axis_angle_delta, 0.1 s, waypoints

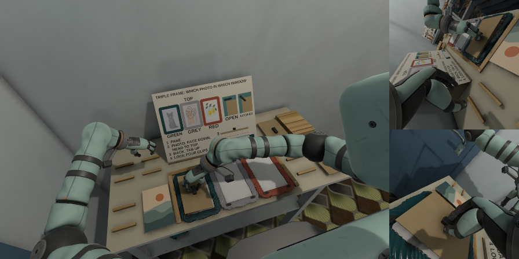R 391 161 36, -6 13 -99, 4 99 13, 10, tips 14 25 104, 18 47 106, 3 48 105. L 549 304 115, 26 0 -97, 1 100 0, 34, tips 13 -16 104, 18 -63 105, 3 -63 105. Base. Camera 82 198 659, 69 -14 -71, -27 -96 -7

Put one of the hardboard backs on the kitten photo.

right position: 0.1 -0.3 -0.6; rotation: -0.01 -1.00 0.00 3.9; gripper: 0.0; thumb: 0.1 0.9 -0.3; index: -0.1 -0.8 -0.3; middle: 0.0 -0.2 -0.1
left position: 0.0 0.0 0.0; rotation: -0.80 0.33 0.49 0.5; gripper: 3.4; thumb: 0.0 0.0 0.0; index: 0.0 0.2 0.0; middle: 0.0 0.1 0.0
base: 0.0 0.1 0.0
